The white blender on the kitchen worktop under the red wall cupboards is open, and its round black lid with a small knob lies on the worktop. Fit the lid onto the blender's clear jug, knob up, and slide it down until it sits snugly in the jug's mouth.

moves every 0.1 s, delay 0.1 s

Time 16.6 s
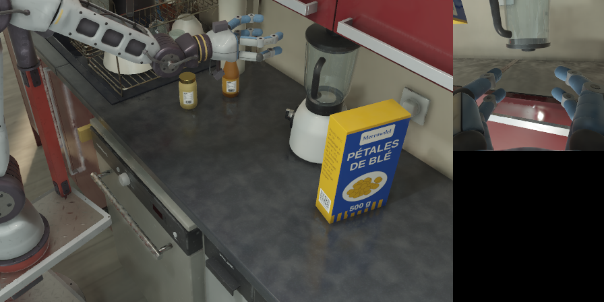C540 R522640525591500541459500591078t518453647i518547647m482546647r482454647e390595464

hold
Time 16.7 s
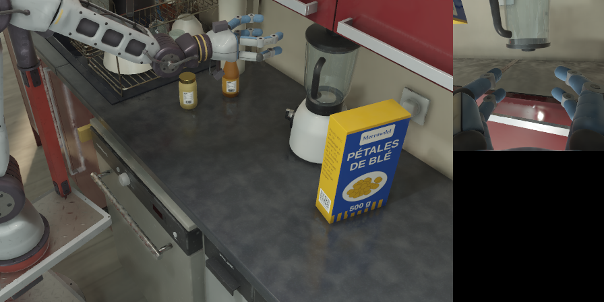C540 R522640525591500541459500591078t518453647i518547647m482546647r482454647e390595464

done
